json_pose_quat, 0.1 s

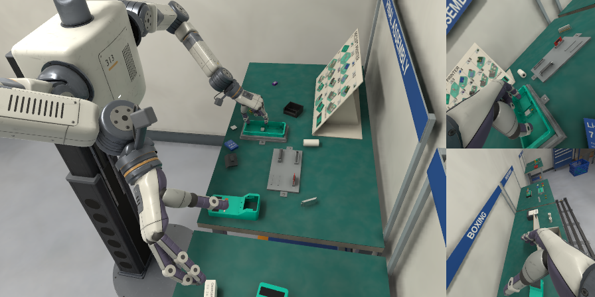R 490 -462 503, 83 4 -56, -11 -97 -23, 96, tips 15 -12 123, 21 106 124, 4 106 125, -13 107 122, -28 104 102. L 420 356 75, 17 6 -98, -98 13 -16, 40, tips 15 -10 124, 15 -85 125, 6 -44 71, -10 -40 63, -22 -40 56. Camera 618 -739 961, -23 70 -68, 97 22 -9
{"right": {"position": [0.490, -0.462, 0.503], "rotation": [0.076, -0.877, 0.103, -0.463], "gripper": 0.096, "thumb": [0.015, -0.012, 0.123], "index": [0.021, 0.106, 0.124], "middle": [0.004, 0.106, 0.125], "ring": [-0.013, 0.107, 0.122], "little": [-0.028, 0.104, 0.102]}, "left": {"position": [0.420, 0.356, 0.075], "rotation": [0.085, -0.660, 0.745, -0.034], "gripper": 0.040, "thumb": [0.015, -0.010, 0.124], "index": [0.015, -0.085, 0.125], "middle": [0.006, -0.044, 0.071], "ring": [-0.010, -0.040, 0.063], "little": [-0.022, -0.040, 0.056]}}

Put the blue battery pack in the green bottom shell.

{"left": {"position": [0.396, 0.335, 0.079], "rotation": [0.097, -0.598, 0.795, -0.036], "gripper": 0.043, "thumb": [0.015, -0.007, 0.124], "index": [0.015, -0.086, 0.125], "middle": [0.006, -0.044, 0.073], "ring": [-0.010, -0.040, 0.065], "little": [-0.022, -0.040, 0.058]}}
